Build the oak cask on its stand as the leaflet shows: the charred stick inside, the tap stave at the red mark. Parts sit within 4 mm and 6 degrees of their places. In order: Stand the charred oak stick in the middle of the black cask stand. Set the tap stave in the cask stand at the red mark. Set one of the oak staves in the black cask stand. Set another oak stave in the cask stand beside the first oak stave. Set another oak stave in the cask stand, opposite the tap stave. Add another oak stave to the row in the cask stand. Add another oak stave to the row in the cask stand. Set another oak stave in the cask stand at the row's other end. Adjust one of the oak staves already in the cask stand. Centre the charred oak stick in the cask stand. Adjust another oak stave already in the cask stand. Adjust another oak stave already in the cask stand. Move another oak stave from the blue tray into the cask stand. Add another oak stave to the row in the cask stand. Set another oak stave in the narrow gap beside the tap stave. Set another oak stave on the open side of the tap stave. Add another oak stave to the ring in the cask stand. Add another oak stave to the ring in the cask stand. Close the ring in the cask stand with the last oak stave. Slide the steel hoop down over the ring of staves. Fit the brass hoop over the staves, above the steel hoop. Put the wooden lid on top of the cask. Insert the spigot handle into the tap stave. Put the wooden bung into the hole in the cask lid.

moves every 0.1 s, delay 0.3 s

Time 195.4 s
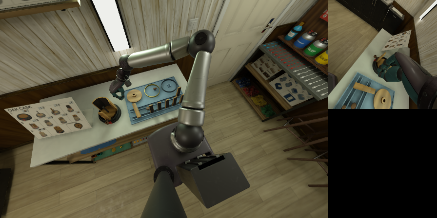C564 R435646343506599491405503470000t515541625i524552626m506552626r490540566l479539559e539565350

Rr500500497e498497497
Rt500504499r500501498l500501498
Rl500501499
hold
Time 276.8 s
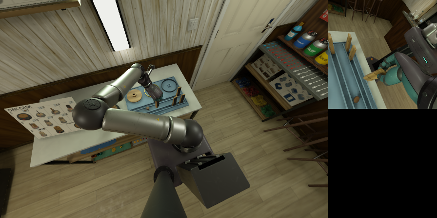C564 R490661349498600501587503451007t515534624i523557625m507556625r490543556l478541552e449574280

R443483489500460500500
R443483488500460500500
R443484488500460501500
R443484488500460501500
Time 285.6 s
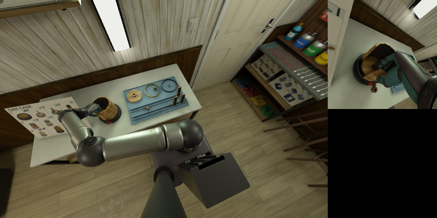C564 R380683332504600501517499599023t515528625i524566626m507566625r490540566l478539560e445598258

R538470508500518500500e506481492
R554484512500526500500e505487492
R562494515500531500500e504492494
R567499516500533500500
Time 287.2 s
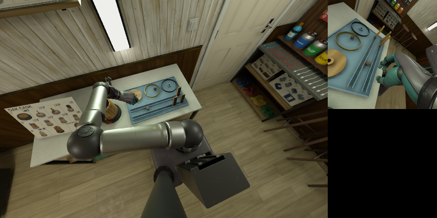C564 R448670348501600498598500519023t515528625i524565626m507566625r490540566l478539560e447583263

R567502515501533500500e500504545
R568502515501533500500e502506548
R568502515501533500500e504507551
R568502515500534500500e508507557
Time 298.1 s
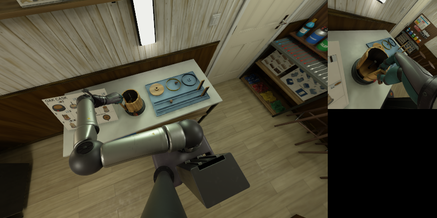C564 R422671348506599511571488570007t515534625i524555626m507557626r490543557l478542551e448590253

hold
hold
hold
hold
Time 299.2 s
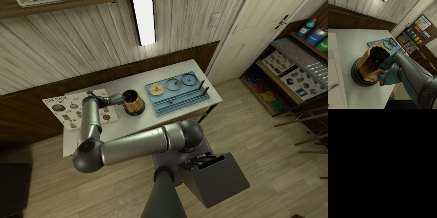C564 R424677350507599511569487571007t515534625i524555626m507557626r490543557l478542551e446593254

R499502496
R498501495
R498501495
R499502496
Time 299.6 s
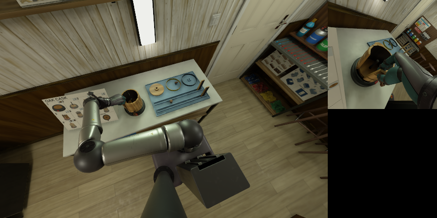C564 R424679350508599511569486571007t515534625i524555626m507557626r490543557l478542551e446594254

R502504500498499502500
R506505505496499503500
R511506509494498505500
R512507511493498506500
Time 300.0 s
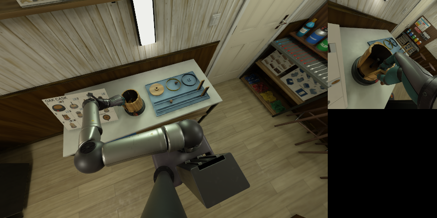C564 R423680349508599511569486571007t515534625i524555626m507557626r490543557l478542551e446595254

R511507510493498506500
R509506508495498504500
R506505505497499502500
R503504502
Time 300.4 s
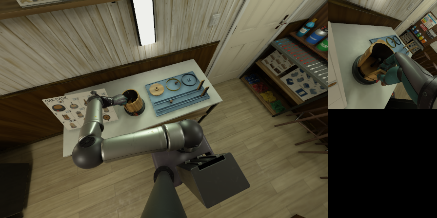C564 R425682351503600504568495573007t515534625i524555626m507557626r490543557l478542551e446592257

hold
hold
hold
Rt501505499i499497499m500499500
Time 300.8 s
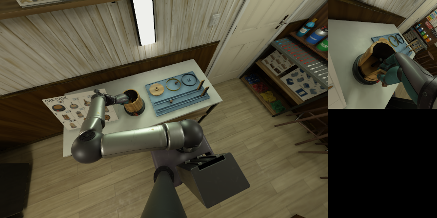C564 R427684353500600501567500574007t516534625i524555626m507557626r490543557l478542551e446590261

Rt499500500i500499500m500499500
Rt500498500i500502500m500502500
Rt500496500i500504500m500504500
Rt500491499i500512499m500511499r500499502l500499501
Rt500492499i500513499m500508500r500498504l501498505
Rt500497500i500508499m500505500r500499503l500499503
Rt500501500i500502500m499500500r500497504l501498504
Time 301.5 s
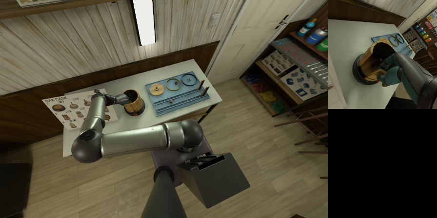C564 R427684353500600501567500574013t515531625i524557627m507560626r490543557l478542551e446590261

Rr500499505l501498503
Rt500502500i500498500
Rr500501503l500500502
Rr500500502
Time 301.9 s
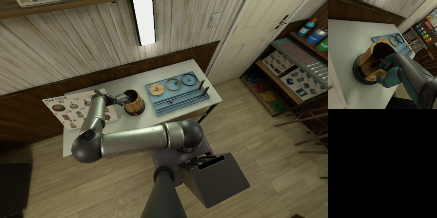C564 R427684353500600501567500574026t515526625i524567626m506566625r490540561l478540556e446590261

Rl500500501
Rl500500501
R502498499l500500501
R502491499
R502480500
R501466500
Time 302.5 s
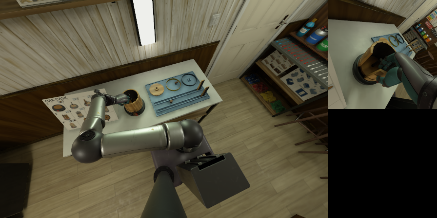C564 R427684353500600501567500574023t515528625i524566626m506566625r490540566l479539559e446590261

R505456501500501500500
R520460503500506500500e508477497
R538470507500512500500e506482501
R554484511499518500500e503488507
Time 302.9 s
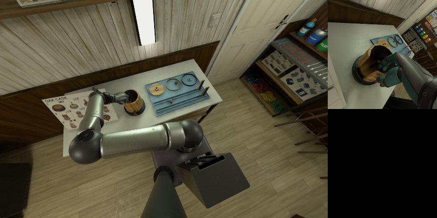C564 R427677353500600501567500574023t515528625i524566626m506566625r490540566l478539559e447586260

R562494514500521500500e500493513
R566500515500523500500e498497518
R568502515500523500500e497499521
R568502515500523500500
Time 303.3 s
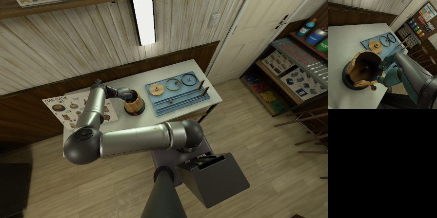C564 R439668356500600500577500564023t515528625i524566626m506566625r490540566l478539559e449579260

R568503515500523500500
R568503515500523500500
R568502515499523500500
R568502515499523500500
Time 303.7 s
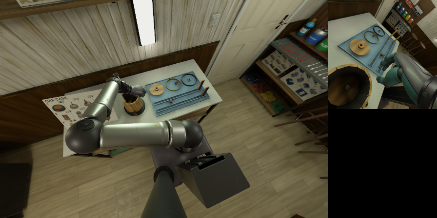C564 R461669361500600500591500541023t515528625i524566626m506566625r490540566l478539559e448578267

R568502515500523500500
R568502514500523499500e502508544
R567502514500523499500e505509548
R568502514500522500500e508510551
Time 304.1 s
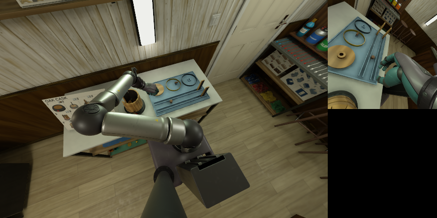C564 R484670366499600500599501515023t515528625i524566626m506566625r490540566l478539559e448578279

R568503515500522500500
R568503515500523500500
R568502515500523500500
R568502515500523500500
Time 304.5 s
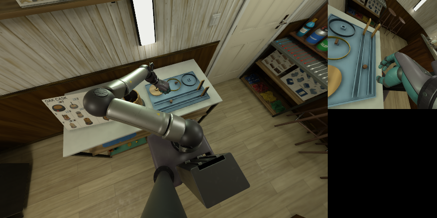C564 R506671372500600500599500489023t515528625i524566626m506566625r490540566l478539559e450580296

R567502515500523500500
R567503514500523500500
R568503514500523500500e539517557
R568503514500522500500
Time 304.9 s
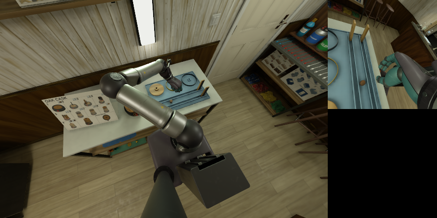C564 R529672377499600499593500462023t515528625i524566626m506566625r490540566l478539559e456583315

R568503515500522500500
R568503515500523500500
R568503514500523500500
R568502514500523500500
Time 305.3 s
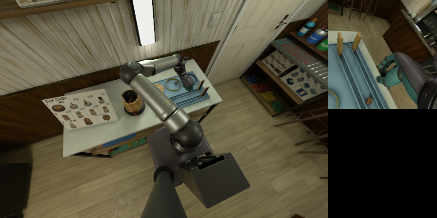C564 R551673382499600499579500439023t515528625i524566626m506566625r490540566l478539559e469588335

R567502514501522500500
R565502514501522500500e572521532
R562504512501521500500
R551510510500517500500
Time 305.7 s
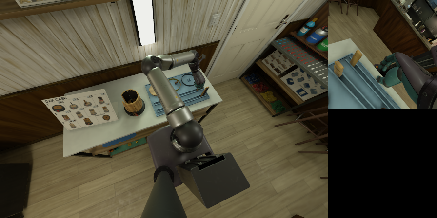C564 R573674387499600499560500420023t515528625i524566626m506566625r490540566l478539559e489593351

R538515507500513500500
R522518504
R510517501
hold
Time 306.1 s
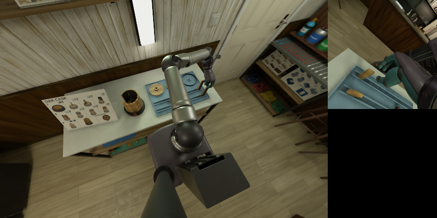C564 R593676391499600499540500408023t515528625i524566626m506566625r490540566l478539559e512600361

R500505499
hold
hold
hold
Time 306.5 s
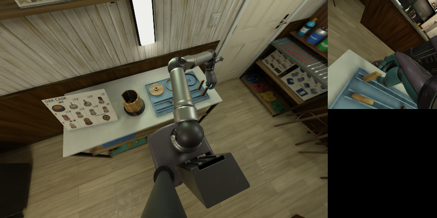C564 R597681392499600499536500407023t515528625i524566626m506566625r490540566l478539559e520604362

hold
hold
R499499499
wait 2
R497504499501501499500
R496509499501502499500
R496516499
R498518499500502499500t500506500i500494500m500495500
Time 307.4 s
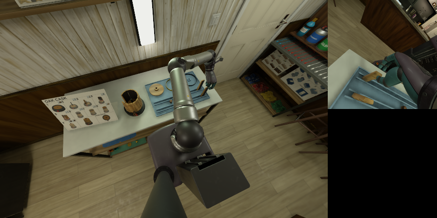C564 R597682392499600499536500407023t515528625i524566626m506566625r490540566l478539559e520604362

R500517499
R500513499t500506500i500494500m500495500
R500508498t500506500i500494500m500495500
Rt500506500i500494500m500495500
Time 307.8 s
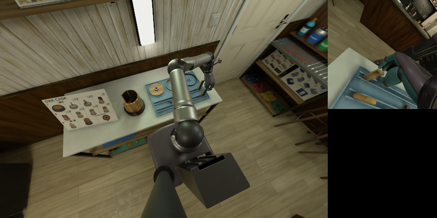C564 R596687393500600500534500406018t515530625i524563626m506564625r490540566l478539559e520607362

Rt500506500i500493500m500495500
R500500499t500504499i499497499m500499500
Rt501508497i499496498m500498498r500500499l501501499
Rt501511496i498495498m500497498r500500497l501501497
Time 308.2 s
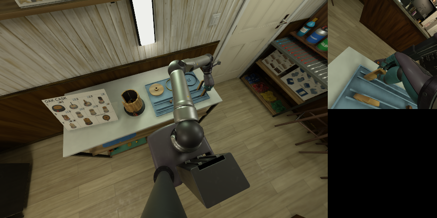C564 R596690392501600500534500406008t515535625i524557626m506558626r490540566l478539559e521609362

Ri499495498
Rt501511497i499493498m500495499r500500497
Rm500495498r500500497l500500498
hold
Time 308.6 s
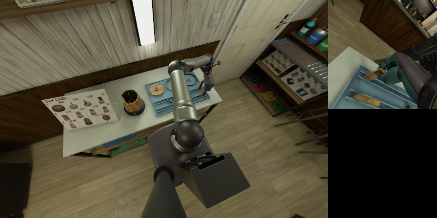C564 R596690393501600500534500406007t515536625i524557626m506558625r490540564l479540557e521609362

Rr500500497l500500498
hold
Ri498494498r500501497l500501498
hold
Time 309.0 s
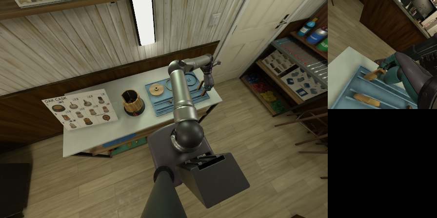C564 R596690393501600500534500406007t515535625i525556626m506558625r490540561l479540555e521609362

R500495499
R500486499t502511497r499501499l500501498
R500476499500499500500
R500469498e493484498
R500463496500495500500r500501499e487481497
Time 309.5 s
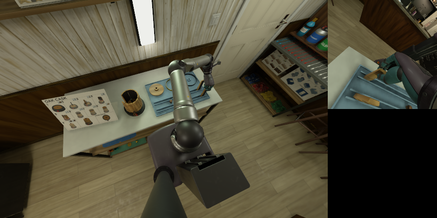C564 R596689393500600500534500406007t515535625i524556626m506558625r490541558l479541553e521609362

R502458493501487500500e478475495
R504451488501478501500e469467491
R505444484501469501500
R506438481501464501500
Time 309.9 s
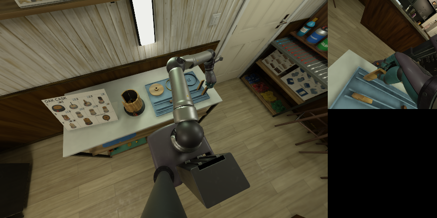C564 R596679392500600500537500407007t515535625i524557626m506558625r490542557l478542551e519603362

R506435481501462500500
R500438480500462500500
R488443481500462500500
R470457482500467500500
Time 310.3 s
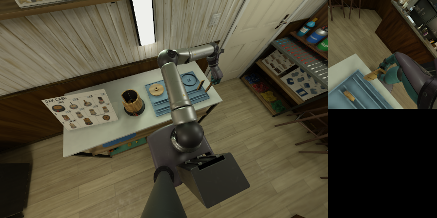C564 R598660388498600502567503426007t515535625i524556626m506558625r490542557l478542551e508590358

R452474485500474500500
R440489488500482500500e450479457
R434496490500486500500
R433499491500487500500
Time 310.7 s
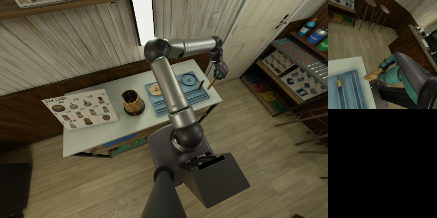C564 R593642382497600502591503459007t515535625i524557626m506558625r490542557l478542551e496570346

R433499490499488500500
R433500491499488500500
R433500491499488500500
R433499491500488501500
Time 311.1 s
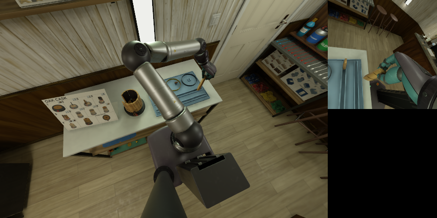C564 R571641379497600501597503477007t515535625i524556626m506558625r490542557l478542551e480563331

R433499491500488501500e470499448
R433500491500488501500
R433500491500487500500
R434500491500487500500
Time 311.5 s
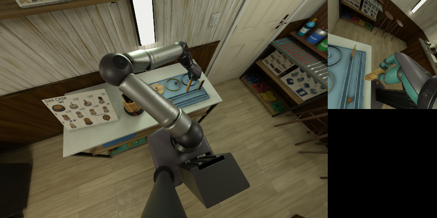C564 R548641376497600501600503491007t515535625i524556626m506558625r490542557l478542551e467561314

R434500491500488500500
R434500491499488501500
R433500492499488501500
R434499492500487501500
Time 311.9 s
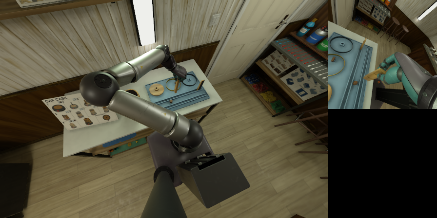C564 R525641373498600500600502505007t515535625i524556626m506558625r490542557l478542551e459562296

R434499491500487501500
R435499491500488501500e494508467
R436499491500488500500
R442500492500489500500
